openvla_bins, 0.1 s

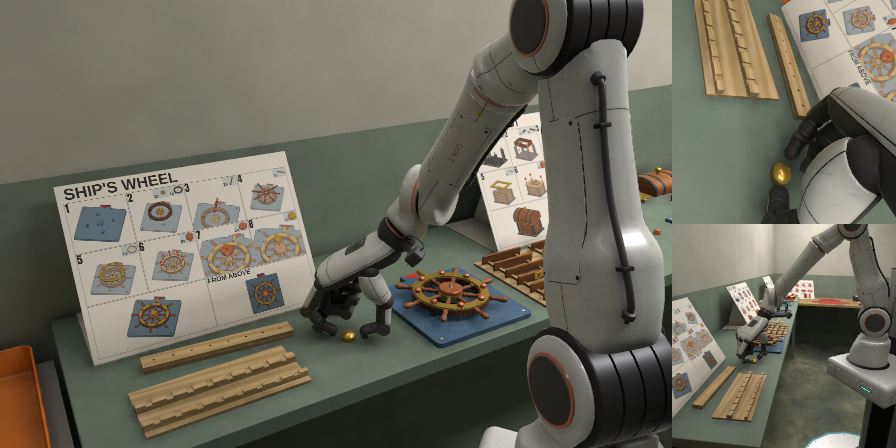R 23 195 1086, 4 92 39, -98 -3 18, 21, tips 24 37 154, 24 96 156, 9 62 106, -14 57 94, -30 56 84. Base. Camera 603, -1 -92 -38

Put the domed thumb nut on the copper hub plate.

128 130 128 128 128 128 39 128 128 128 128 128 128 128 128 128 128 128 128 128 128 128 128 128 128
